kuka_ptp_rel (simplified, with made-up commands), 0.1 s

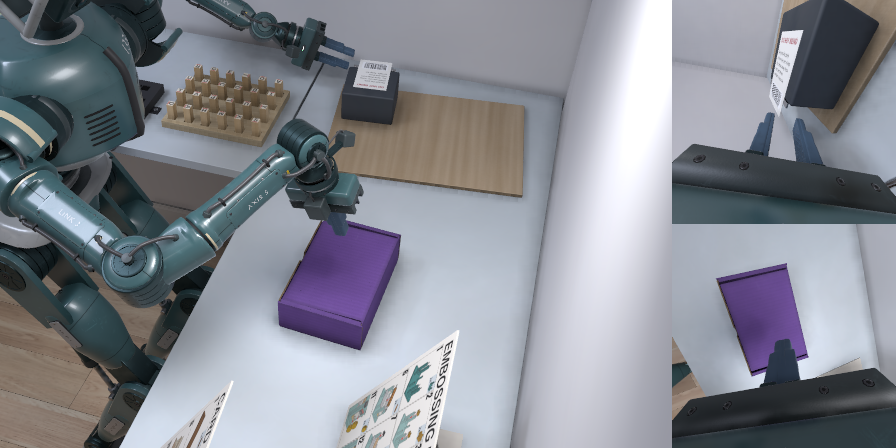R joints 81 24 -67 86 74 -92 -29, 553 -64 206, 24 19 -95, 97 -8 23, 0. L joints 103 120 -133 108 -59 -11 45, 369 589 90, 92 21 -34, -33 -7 -94, 27. Torso joints 372. Base. Camera 812 -980 1170, -20 68 -71, 95 30 2

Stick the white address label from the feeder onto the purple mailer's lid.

R: PTP_REL {A1 0.02, A2 -0.08, A3 -0.02, A4 -0.08, A5 -0.02, A6 -0.01, A7 0.00}
L: PTP_REL {A1 0.95, A2 -2.70, A3 -1.14, A4 -1.87, A5 1.03, A6 -0.72, A7 0.57}
